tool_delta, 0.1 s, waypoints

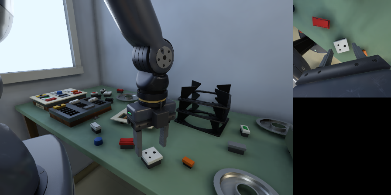R 15 235 302, 1 100 0, 86 -1 50, 63. Base. Camera 1085, 0 32 95, 100 -1 0

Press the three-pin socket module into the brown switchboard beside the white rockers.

R500501518500500500500 B500500500
